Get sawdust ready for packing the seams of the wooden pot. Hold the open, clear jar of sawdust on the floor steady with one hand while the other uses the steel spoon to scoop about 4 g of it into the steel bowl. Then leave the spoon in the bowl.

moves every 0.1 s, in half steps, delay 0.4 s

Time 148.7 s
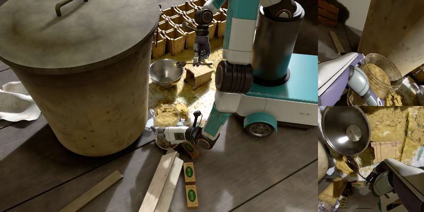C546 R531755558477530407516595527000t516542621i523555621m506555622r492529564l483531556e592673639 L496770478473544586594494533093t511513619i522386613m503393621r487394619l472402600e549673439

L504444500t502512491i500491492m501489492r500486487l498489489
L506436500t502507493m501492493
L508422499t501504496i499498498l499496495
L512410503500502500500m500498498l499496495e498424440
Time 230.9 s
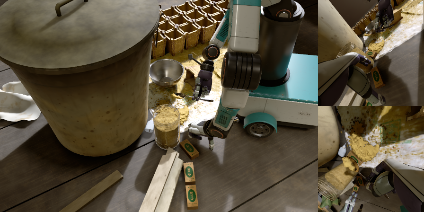C546 R529769515471508405493599511000t515542620i524555621m506555622r492529564l483531556e587689604 L531774460500600500561500421093t515510622i524397619m507395622r491469578l482468570e547648418

hold
hold
hold
hold
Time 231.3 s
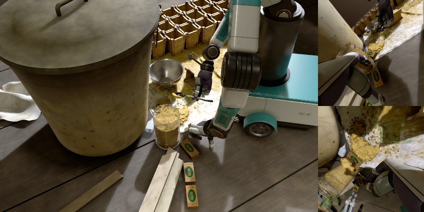C546 R529769515471508405493599511000t515541621i524554621m506555622r492529564l483531556e587689604 L531774460500600500561500421093t515510622i524397619m507395622r491469578l482468570e547648418

hold
hold
hold
hold
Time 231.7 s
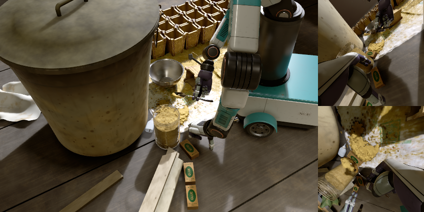C546 R529769515471508405493599511000t515541621i524554621m506555622r492529564l483531556e587689604 L531774460500600500561500421093t515510622i524397619m507395622r491469578l482468570e547648418

hold
hold
hold
R495484484500498500500
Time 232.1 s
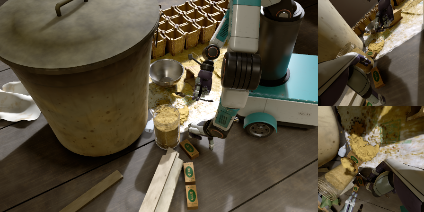C546 R529769515471508405493599511000t515541621i524554621m506555622r492529564l483531556e587689604 L531774460500600500561500421093t515510622i524397619m507395622r491469578l482468570e547648418

R490468467502496498500
R483454453504494496500
R478446447504494496500 L500498500
R474442442504494494500
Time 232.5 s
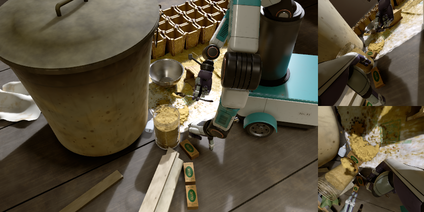C546 R529769515471508405493599511000t515541621i524554621m506555622r492529564l483531556e587689604 L531774460500600500561500421093t515510622i524397619m507395622r491469578l482468570e547648418

R476442438501494490500e489506457 L498500502
R477450435497496484500e475506458
R479458435494498478500e467504452
R481466433492500472500e460500449 L500498500
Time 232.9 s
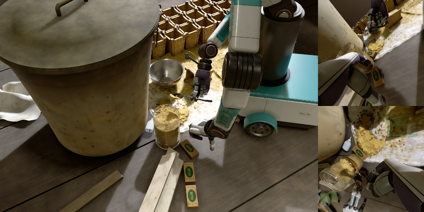C546 R525760506475511404495599512000t515541621i524554621m506555622r492529564l483531556e591690596 L531774459500600500561500421093t515510622i524397619m507395622r491469578l482468570e548648418

R483474433490500469500e454498449
R484478437490500467500e441498462
R486480445490500467500e432496477
R486484467488504469500e439496494
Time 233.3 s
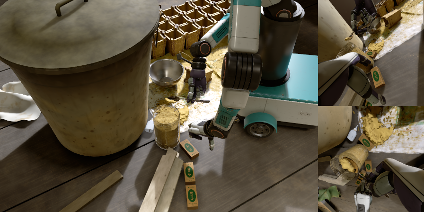C546 R520750492479512403507599511000t515541621i524554621m506555622r492529564l483531556e586691586 L531774460500600500561500421093t515510622i524397619m507395622r491469578l482468570e547649418

R483490487486508469500e452496505
R484496499486508469500e461496509
R484494503486510469500e465496509
R484494505486510469500e469496508
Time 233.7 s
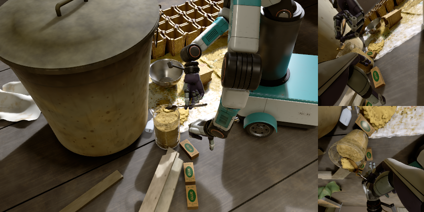C546 R517745478482510402531595503000t515541621i524554621m506555622r492529564l483531556e574690578 L531774460500600500561500421093t515510622i524397619m507395622r491469578l482468570e547648418

R484496503486510471500e468494504
R484496503486508471500e470494502
R484494503486508469500e472494500
R484496503486510469500e474494500
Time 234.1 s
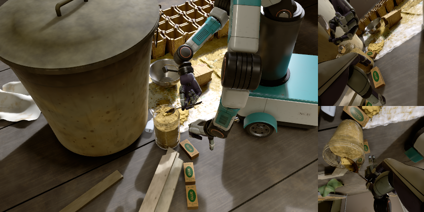C546 R513743477476504403553584491000t515541621i524554621m506555622r492529564l483531556e565689579 L531774460500600500561500421093t515510622i524397619m507395622r491469578l482468570e547648418

R484494503486510469500e476494498
R484494503486510469500e478494496
R484496503486510469500e480494495
R484496505486510471500e479492493
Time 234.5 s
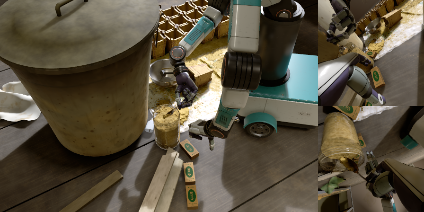C546 R509742477470500405570568478000t515541621i524554621m506555622r492529564l483531556e559688580 L531774460500600500561500421093t515510622i524397619m507395622r491469578l482468570e547648418

R486494503486510471500e481492491
R486494501488508473500e481492491
R488496503490508477500t502510497i498494498m500497499e483494491
R490496503493506482500e488494495
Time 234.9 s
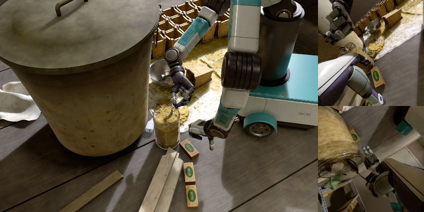C546 R505741478462498407582546466000t515541621i524554621m506555622r492529564l483531556e553687579 L531774459500600500561500421093t515510622i524397619m507395622r491469578l482468570e547648418

R494496500495502490500e490496499
R502492502500498502500
R510486503503492512500e492500527
R514480503505488520500e492498535 L498498500
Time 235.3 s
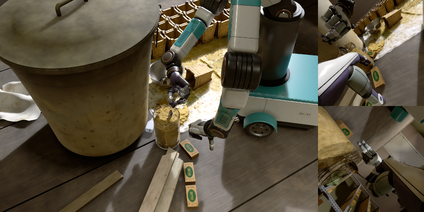C546 R502740479455498410586525456000t515541621i524553621m506555622r492529564l483531556e549685577 L531774460500600500561500421093t515510622i524397619m507395622r491469578l482468570e547648418

R516476505508484528500
R521472507508482530500
R519472509510482529500
R521480517512482529500
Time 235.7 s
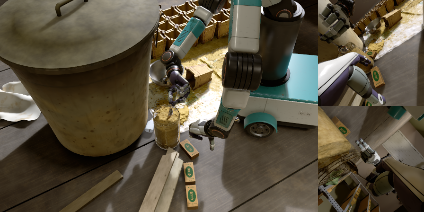C546 R503738479457498410587525458000t515541621i524553621m506556623r492529564l483531556e548685580 L532774459500600500561500421093t515510622i524397619m507395622r491469578l482468570e548648418

R526492528514482527500
R529502542516482527500
R530508550518482527500
R528510554520482527500
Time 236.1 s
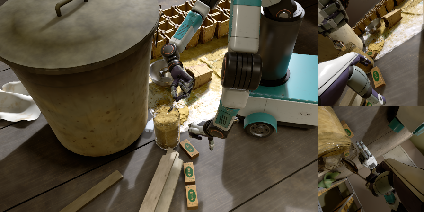C546 R507733480469496405584546471000t515541621i524553621m506556623r492529564l483531556e546684589 L531774460500600500561500421093t515510622i524397619m507395622r491469578l482468570e547648418

R528514554522484525500
R526522554524486524500
R522530553524490524500
R516542549526496522500t502510495m500495498e492486533
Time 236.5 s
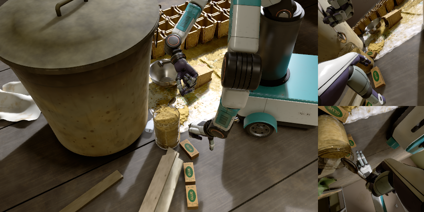C546 R513733489483503402575565489000t515541621i524553621m506556623r492529564l483531556e544682601 L531774459500600500561500421093t515510622i524397619m507395622r491469578l482468570e547648418

R513554545530502522500e500492522
R507560544530504522500e525510508
R505562542529506520500e554526496
R505566540531508520500e581538484
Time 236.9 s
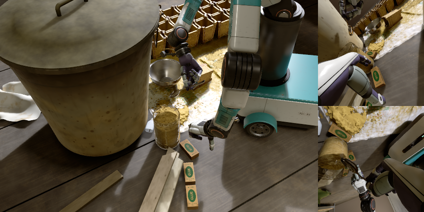C546 R519739501491518402562578509000t515541621i524553621m506556623r492529564l483531556e542678612 L531774459500600500561500421093t515510622i524397619m507395622r491469578l482468570e547648418

R505568540532508520500e590540473 L500500500
R507572540533506518500e575532462
R505576538535502513500e555524454
R502580532537498507500e544522439
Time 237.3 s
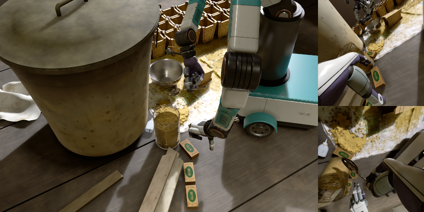C546 R521750510485535407550583523000t516541621i524553621m507555623r492529564l483531556e547680615 L531774459500600500561500421093t515510622i524397619m507395622r491469578l482468570e547648418

R502584528536496503500e535520423
R504584524532496502500e522514418
R505580518526496500500e503508424
R503568508516498499500
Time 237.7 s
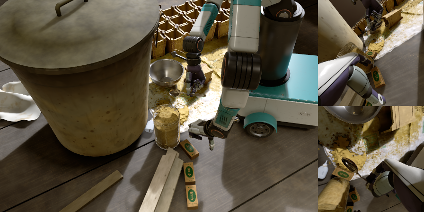C546 R521769520475555421539581544000t516541621i524553621m507555623r492529564l483531556e563687607 L531774459500600500561500421093t515510622i524397619m507395622r491469578l482468570e547648418

R498554496508498499500
R493534480502496500500
R488514467500494500500e465490454
R485504459500492500500e459486457
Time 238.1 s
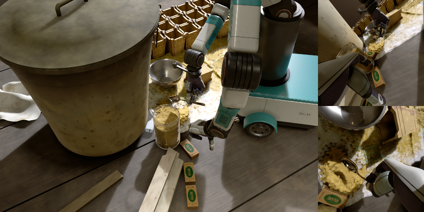C546 R522786525476571433537570561000t516541621i524553621m507555622r492529564l483531556e567690591 L531774459500600500561500421093t515510622i524397619m507395622r491469578l482468570e547648418

R483500459498492500500e461486459
R488498471488496503500e483494485
R493498484476502506500e503502516
R497500490468506506500i499496499m499496498e504506532
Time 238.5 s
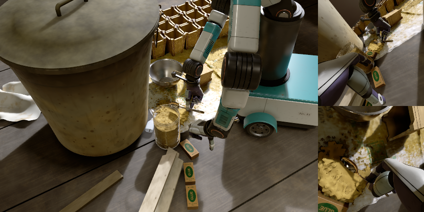C546 R521796523478574436535567566000t516541621i524553621m507555623r492529564l483531556e561689580 L531774460500600500561500421093t515510622i524397619m507395622r491469578l482468570e547648418

R497498490466508506500e504506530
R495496490465508511500e508504524
R495496492467508512500e507504520 L500498500
R498492496471508518500e516506523
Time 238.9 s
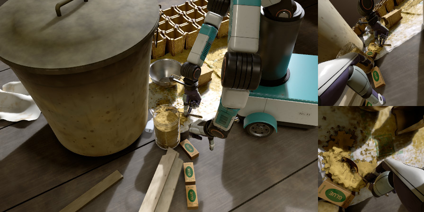C546 R518796515479567429531573560000t516541621i524553621m507555623r492529564l483531556e557687576 L531774460500600500561500421093t515510622i524397619m507395622r491469578l482468570e547648418

R500484498476506526500e520506527
R504476498478506528500e510502531
R508472499480504525500e499500538 L500500500
R513464507485498519500e525506548
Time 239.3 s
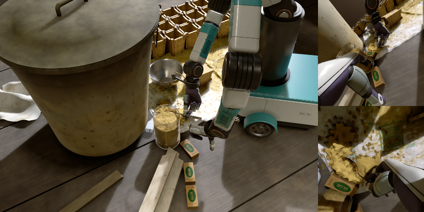C546 R517795512471545416528588538000t516541621i524553621m506555623r492529564l483531556e558688581 L532774459500600500561500421093t515510622i524397619m507395622r491469578l482468570e548648418

R515456513489494513500e556510556
R513452515493494511500e560506554
R515444519493492513500e552500558
R518434523493490515500e549492567
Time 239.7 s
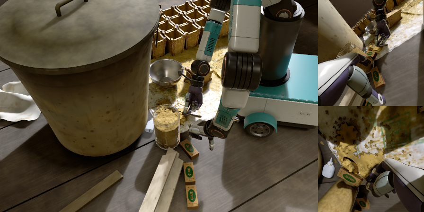C546 R517790512460524411511597521000t516541621i524554621m506555622r492529564l483531556e560689588 L531774460500600500561500421093t515510622i524397619m507395622r491469578l482468570e547648418

R518442521493492513500e534490560
R513456511493494509500
R508474505
R502490502498498502500
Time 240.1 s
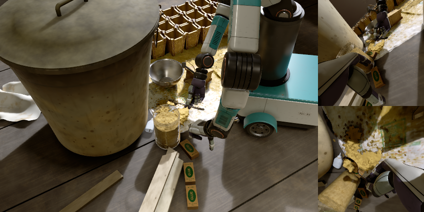C546 R520779515463515408501599515000t516541621i524554621m506555622r492529564l483531556e572690600 L531774459500600500561500421093t515510622i524397619m507395622r491469578l482468570e547648418

hold
R500500500
hold
hold
